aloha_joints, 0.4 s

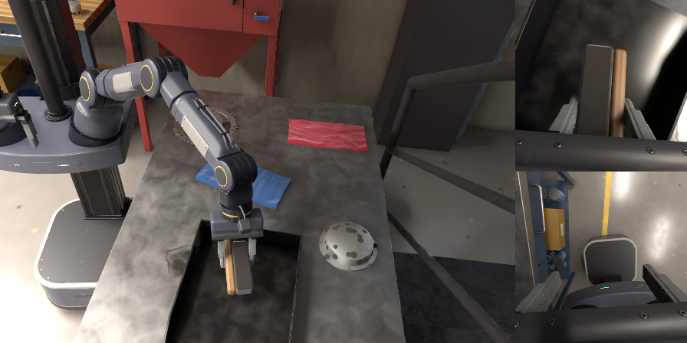R joints -42 30 8 82 -17 84 54, 373 59 244, 0 0 -100, 0 -100 0, 110. L joints 35 47 1 42 -7 62 -31, 598 587 85, 34 2 -94, 9 -100 1, 54. Torso joints 518. Camera 1137 570 903, -71 7 -70, 5 100 4
[0.613, 0.826, 0.017, 0.736, -0.114, 1.090, -0.547, 0.49, -0.736, 0.532, 0.138, 1.428, -0.296, 1.464, 0.937, 1.00, 0.518]

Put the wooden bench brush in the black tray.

[0.689, 1.074, 0.136, 0.299, -0.040, 1.211, -0.846, 0.40, -0.736, 0.530, 0.138, 1.430, -0.296, 1.464, 0.937, 1.00, 0.518]
